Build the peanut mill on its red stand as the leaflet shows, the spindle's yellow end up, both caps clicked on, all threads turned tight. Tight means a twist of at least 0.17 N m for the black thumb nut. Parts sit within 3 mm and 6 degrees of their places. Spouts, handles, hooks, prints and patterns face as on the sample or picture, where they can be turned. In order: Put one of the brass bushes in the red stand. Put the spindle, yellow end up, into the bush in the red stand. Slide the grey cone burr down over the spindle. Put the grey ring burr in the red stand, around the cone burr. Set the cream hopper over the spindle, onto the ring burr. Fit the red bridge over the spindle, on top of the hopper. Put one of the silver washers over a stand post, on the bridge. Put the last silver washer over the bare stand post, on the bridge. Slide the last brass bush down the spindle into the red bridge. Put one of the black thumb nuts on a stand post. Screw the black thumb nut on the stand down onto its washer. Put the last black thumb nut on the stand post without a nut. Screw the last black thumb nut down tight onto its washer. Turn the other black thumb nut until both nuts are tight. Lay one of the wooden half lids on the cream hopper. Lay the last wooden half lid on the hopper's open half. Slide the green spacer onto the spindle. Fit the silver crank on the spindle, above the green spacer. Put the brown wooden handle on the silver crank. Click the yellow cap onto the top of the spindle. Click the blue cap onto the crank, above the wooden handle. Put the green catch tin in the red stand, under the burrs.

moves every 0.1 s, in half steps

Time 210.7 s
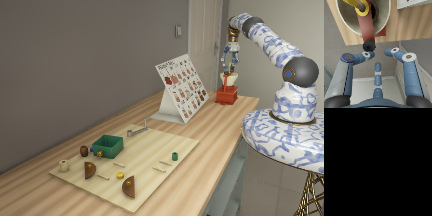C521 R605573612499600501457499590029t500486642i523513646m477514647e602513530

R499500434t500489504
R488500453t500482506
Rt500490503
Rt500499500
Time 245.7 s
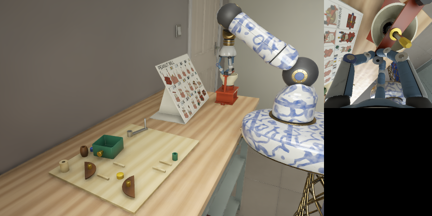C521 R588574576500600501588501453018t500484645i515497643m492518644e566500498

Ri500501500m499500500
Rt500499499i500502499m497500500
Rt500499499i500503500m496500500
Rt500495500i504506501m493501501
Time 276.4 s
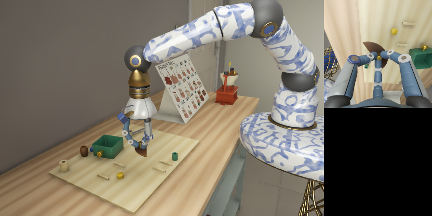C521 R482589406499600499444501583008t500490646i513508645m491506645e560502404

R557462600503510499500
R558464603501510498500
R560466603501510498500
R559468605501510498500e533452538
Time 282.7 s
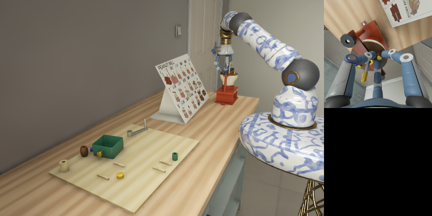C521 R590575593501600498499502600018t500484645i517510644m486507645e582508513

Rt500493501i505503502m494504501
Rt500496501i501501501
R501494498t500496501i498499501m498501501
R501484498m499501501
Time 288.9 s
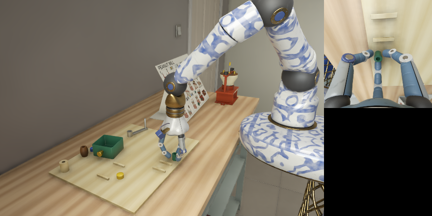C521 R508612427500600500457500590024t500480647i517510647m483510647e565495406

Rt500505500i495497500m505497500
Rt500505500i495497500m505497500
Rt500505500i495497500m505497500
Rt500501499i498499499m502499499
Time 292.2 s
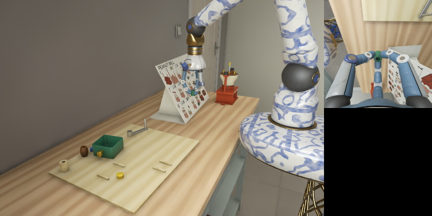C521 R531571488499600500451500587014t500485646i513507646m487507646e584471437

R545474591
R546474594500498500500
R547474590
R547474590503498499500
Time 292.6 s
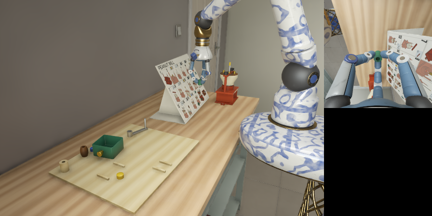C521 R541565508499600499450500586014t500485646i513507646m487507646e584470446

R548474588503496499500
R550474589
R555476589500498500500e480512542
R555476589500498500500e479516545
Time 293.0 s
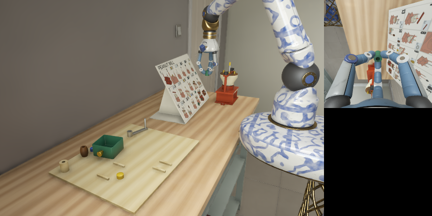C521 R553559528499600499448500585014t500485646i513507646m487507646e581472455

R553476586502498501500e483516551
R557476587503498499500
R557476587503498499500
R557478587502498501500
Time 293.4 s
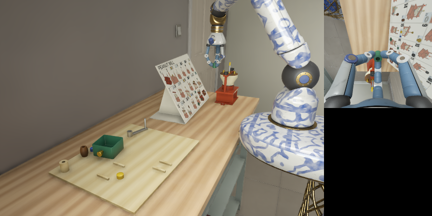C521 R564555545499600499446500584014t500485646i513507646m487507646e578476468

R558478586500496500500
R560478584
R560480586502498501500
R560482586502498501500e513540580
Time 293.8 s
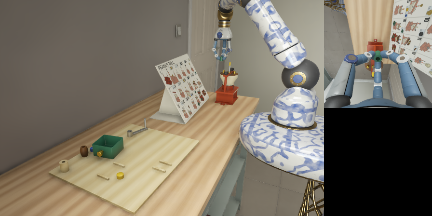C521 R578550566499600499444500583014t500485646i513507646m487507646e579483485

R562486585502498501500
R558492584502496501500
R554498573
R545506564503498499500m513493493
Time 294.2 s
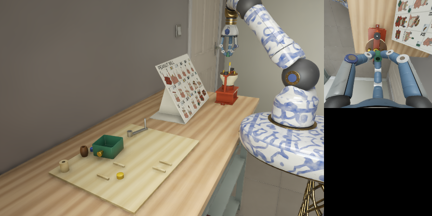C521 R592548584498600498442500582014t500485646i513507646m487507646e586493504

R530518541
R515528523
R505528508
R501520503
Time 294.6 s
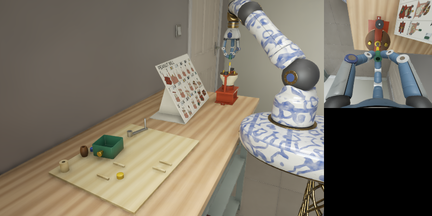C521 R596554590499600499442500581014t500485646i513507646m488507646e590498510

R500510500
hold
hold
hold
R501500498
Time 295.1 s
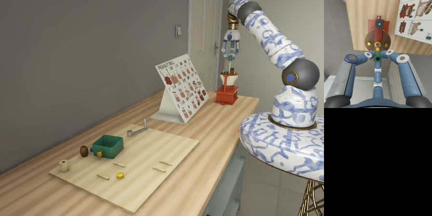C521 R596555590499600500442500581014t500485646i513507646m488507646e589498510

hold
hold
R499502497498500499500
R498506495496500499500
R497506497
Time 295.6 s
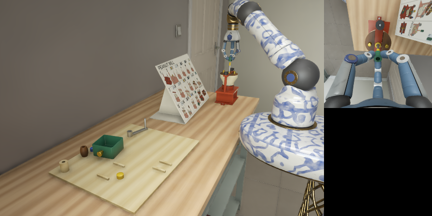C521 R596556590499600498442501581014t500485646i513507646m488507646e589498510

R500506500
R503506503
R503506503
R499512502
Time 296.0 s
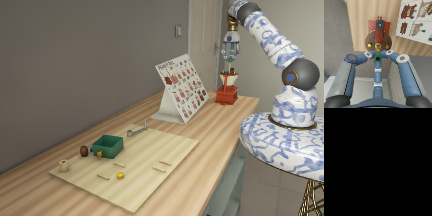C521 R596557590500600498442501581014t500485646i513507646m488507646e589499510

R498520499
R499532497
R501542498e485510501
R500542500
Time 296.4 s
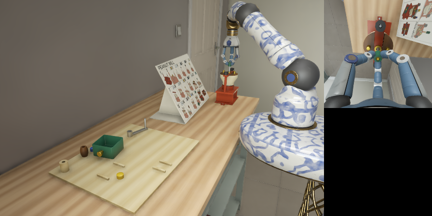C521 R596564590499600498442501581014t500485646i513507646m488507646e587500510

R500534500
R500524500
R500514500
R500506500
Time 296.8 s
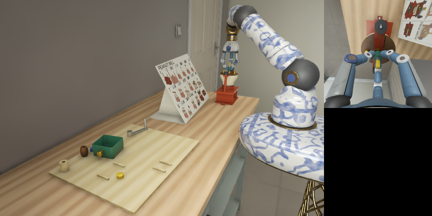C521 R596570590499600498442501581014t500485646i513507646m488507646e585502510

hold
hold
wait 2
Rt500506498i493496497m506496497
Rt500499500i499500500m501500500
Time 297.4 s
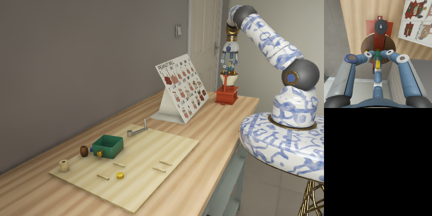C521 R596570590500600498442501581014t500484646i513507646m487507646e585502510

Ri501500500m499501500
Rt500499500i501501500m499501500
Rt500498499i502501499m498501499
Rt500497499i502501499
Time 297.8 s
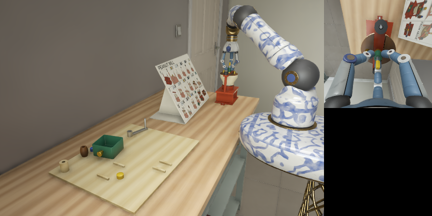C521 R596570590500600498442501581019t500482646i515509647m485508646e585502510

Rt500494500i505503500m494503500
hold
hold
hold
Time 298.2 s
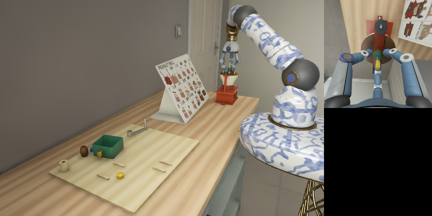C521 R596570590500600498442501581030t500476647i520511647m480511647e585502510

R500494500
R500484500
R500470500
R500454500
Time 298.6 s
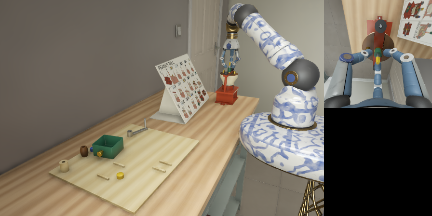C521 R596567590500600498442501581031t500476647i520511647m480511647e586501510

R498446495
R494452487500498500500
R486464469t500498500i502501500m498501500
R473476445498498499500
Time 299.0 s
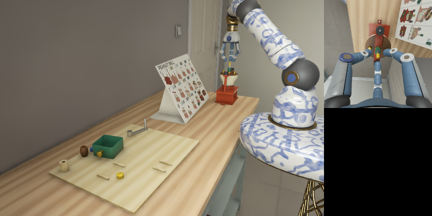C521 R594556585500600498441501581033t500475647i521512647m479512647e586496506

R462486424498496499500e463450428
R454496412500496500500e464446414
R449502408500496500500e475448412
R447506408e483456415
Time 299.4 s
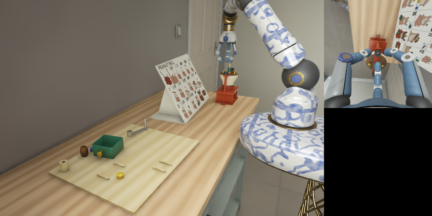C521 R583555566500600499439501579035t500474647i522512647m478512647e580484488

R444510411498496499500e490462419
R440512414e496468426
R438514415497496501500e501472430
R435514416
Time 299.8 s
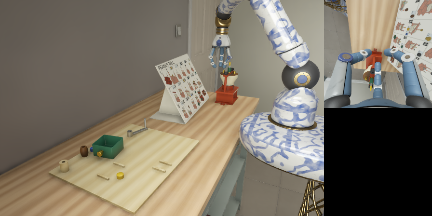C521 R570558547499600499437500577035t500474647i522512647m478512647e579476471

R433514422498496499500
R432516425
R428518424500496500500
R427518426e495496457
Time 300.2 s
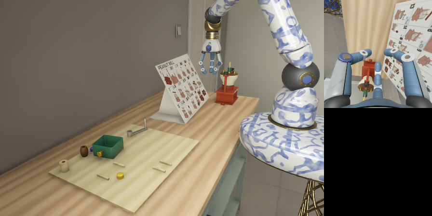C521 R554562530500600499435500576035t500474647i522512647m478512647e580473459

R424518429497496501500e487502461
R423520431
R422520435500496500500
R421520437
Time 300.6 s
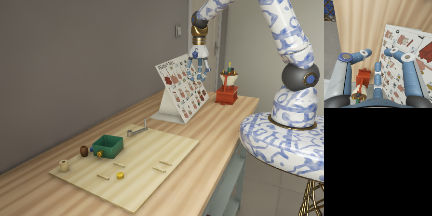C521 R537566515500600499433501574035t500474647i522512647m478512647e577474451

R419520438500496500500
R418520440499496502500
R417522441499496502500e461526473
R414524444e455530472
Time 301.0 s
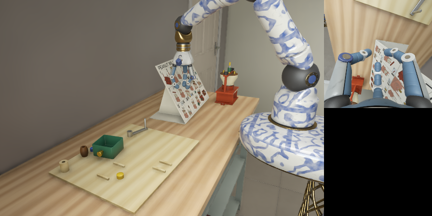C521 R521570503500600499431501572035t500474647i522512647m478512647e569478445

R413524446499498502500e455532477
R413524448499496502500
R412526450
R409526451501496503500
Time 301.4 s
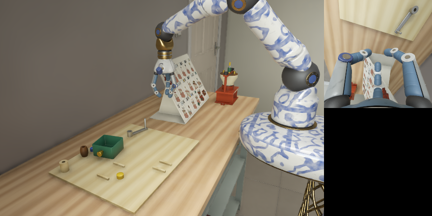C521 R499577490500600499429501571035t500474647i522512647m478512647e559487441

R410526454501496503500
R412528456499496502500
R409532458499496502500
R408534461
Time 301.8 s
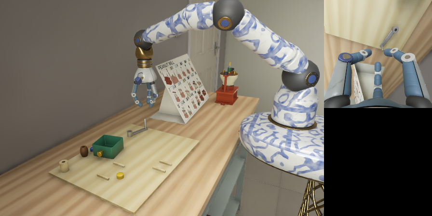C521 R479584480501600499427501568035t500474647i522512647m478512647e548499440

R413536463501498503500
R424538470501496503500
R442540478
R465540491499498502500
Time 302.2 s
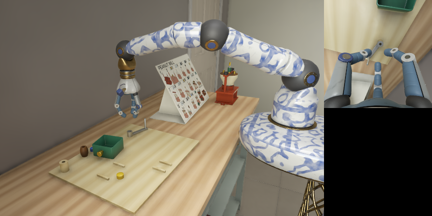C521 R464593473501600500426501567035t500474647i522512647m478512647e539514443

R484534498
R494526500e493518495
R499516502
hold
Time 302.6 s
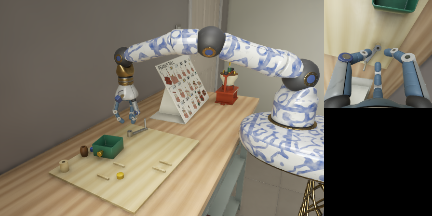C521 R463598473500600499426501567035t500474647i522512647m478512647e537519443

hold
R500500500
hold
hold
hold
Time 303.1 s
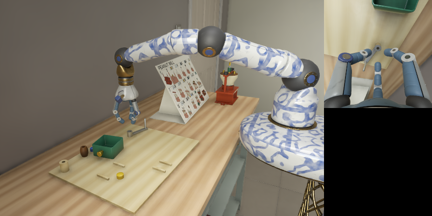C521 R463598473500600499426500567035t500474647i522512647m478512647e537519443

R500508500
R501520498502500501500
R501534498
R501544498
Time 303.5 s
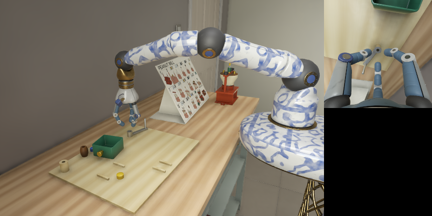C521 R463602473500600500426500567035t500474647i522512647m478512647e536520442

R500546500
R500538500
R500526500
R500514500
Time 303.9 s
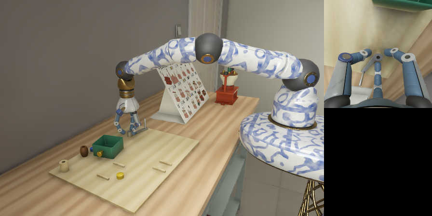C521 R463611473500600500426500567035t500474647i522512647m478512647e535524442

R500506500
hold
hold
Rt500503500i497498500m503499500
Rt500505500i495497500m505498500
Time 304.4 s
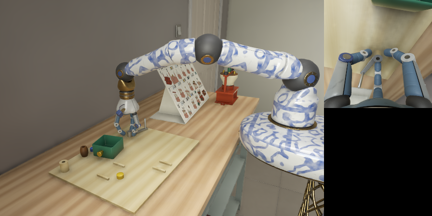C521 R463612473500600500426500567032t500476647i521512647m479512647e535524442

Rt500505500i495497500m505498500
Rt500505500i495497500m505497500
Rt500505500i495497500m505497500
Rt500505500i495497500m505497500
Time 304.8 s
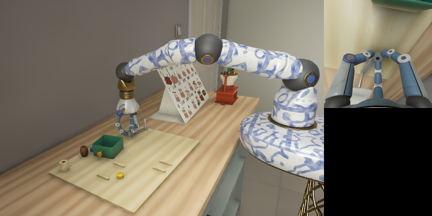C521 R463612473500600500426500567021t500482647i516509648m484510647e535524442

Rt500503498i494497497m505497497
Rt500511494i484492490m515491491
Rt500518490i476487483m524486484
Rt500521489i474486482m526485482
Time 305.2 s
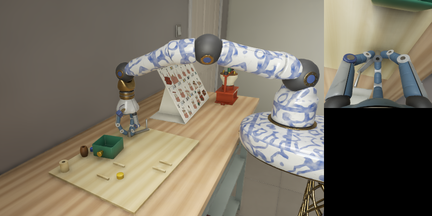C521 R463612473500600500426500567016t500483646i513508646m485508646e535525442

Ri476486483
R500490500
R500480500i477484484
R500462500t500518490
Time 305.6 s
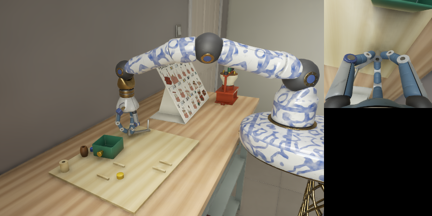C521 R463610473500600500426500567015t500484646i511508645m484507646e535524442

R500450500
R502454501i480484485m528489482
R502466501
R500482500
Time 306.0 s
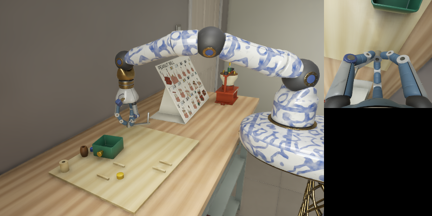C521 R463601473499600500426499567015t500484646i511508645m484507646e537519442

hold
Ri481483485m528490482
hold
R502496501501500498500
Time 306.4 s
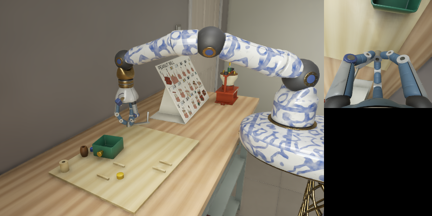C521 R463600473500600500426500567015t500484646i511508645m485507646e537519443

R506490502
R513480505
R530468511
R550458521e526448482
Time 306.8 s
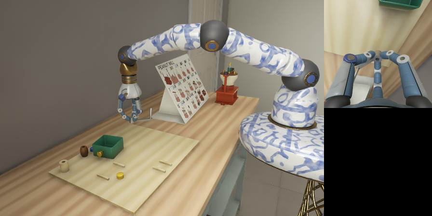C521 R467595475500600500426500567015t500484646i511508645m485507646e539514441

R570454530501498498500
R585454536501498496500t499519489i481482485m528489481
R592456541
R593456543
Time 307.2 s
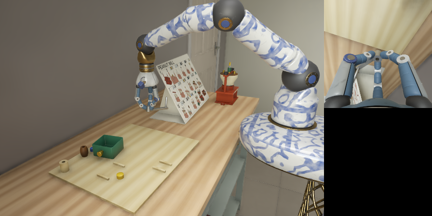C521 R485586483500600501425500566015t500484646i512507645m485508646e548499439

R593458548501498496500
R594460550e547448507
R593464549500498496500e544454508
R592464551
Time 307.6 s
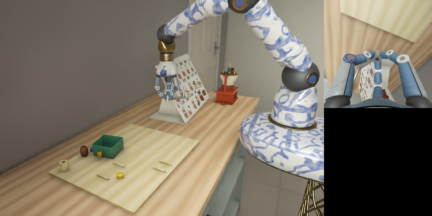C521 R506578493501600501424500565015t500484646i512507645m486508646e559486440

R589464554501500496500
R590464557
R587466558501498496500
R587468560
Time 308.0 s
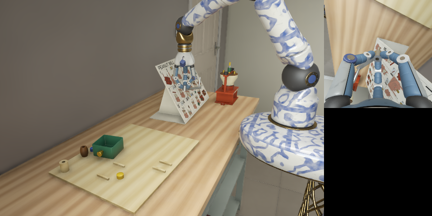C521 R523571504502600501424500565015t500484646i512507645m486508646e570477445

R587468564501498496500e534480523
R584466566e528486523
R580466566501500496500
R581468569501500496500
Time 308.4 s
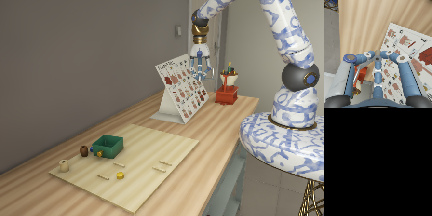C521 R544563520503600502423501564015t500483646i512507645m486508646e578473451

R580470572501498496500
R576470571t499520489i481483486m526487483
R573470574
R572472576503500497500
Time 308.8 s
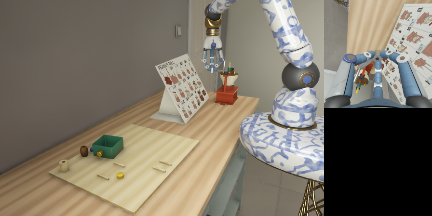C521 R561557537504600502422502563015t500483646i513506646m487509646e581472459

R571472580e490514545
R566472580501498496500e485518552
R567474585e490522562
R565476588e494524568
